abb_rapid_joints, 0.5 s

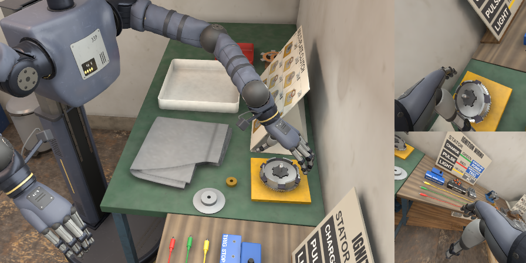R joints -4 142 -34 123 -17 3 148, 415 -447 1052, 0 0 -100, 100 0 0, 96, tips 15 -12 123, 21 106 124, 4 106 125, -13 107 122, -28 104 102. L joints 76 15 -82 61 49 -60 46, 721 66 939, 1 3 -100, -99 11 -1, 96, tips 15 29 113, 22 -122 114, 4 -123 115, -13 -123 111, -29 -119 90. Torso joints 725. Camera 892 -688 1705, -39 65 -65, 87 49 -4
T_ROB_R: MoveAbsJ [-3.7,141.9,-34.4,123.5,-17.3,3.3,147.8], vmax, fine, tool0;
T_ROB_R: g_MoveTo 96.0;
T_ROB_R: Set_thumb [14.9,-12.0,123.1];
T_ROB_R: Set_index [21.1,105.6,124.2];
T_ROB_R: Set_middle [3.9,106.3,125.3];
T_ROB_R: Set_ring [-12.5,106.7,121.6];
T_ROB_R: Set_little [-28.2,104.3,102.2];
T_ROB_L: MoveAbsJ [76.5,15.4,-82.2,61.3,49.3,-60.3,46.2], vmax, fine, tool0;
T_ROB_L: g_MoveTo 96.0;
T_ROB_L: Set_thumb [15.1,29.1,112.7];
T_ROB_L: Set_index [21.6,-122.2,113.9];
T_ROB_L: Set_middle [3.9,-123.1,114.7];
T_ROB_L: Set_ring [-12.7,-122.9,110.8];
T_ROB_L: Set_little [-28.9,-119.1,90.4];
Set_torso [725.1];

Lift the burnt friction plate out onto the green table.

T_ROB_L: MoveAbsJ [72.8,12.6,-84.8,57.7,43.1,-58.0,48.2], vmax, fine, tool0;
T_ROB_L: Set_thumb [14.6,28.6,113.6];
T_ROB_L: Set_middle [3.9,-122.6,114.5];
T_ROB_L: Set_ring [-12.6,-122.7,111.2];
T_ROB_L: Set_little [-28.6,-119.6,89.6];
